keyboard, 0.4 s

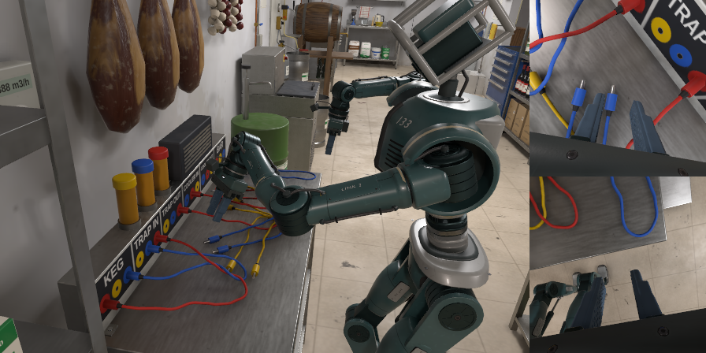R 242 507 1357, -14 99 2, 18 1 98, 32. L -121 558 969, -40 89 -22, -49 0 87, 32. Base. Camera 647, 1 42 91, 100 -3 0

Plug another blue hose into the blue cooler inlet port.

L> d2 f22 s3 q2
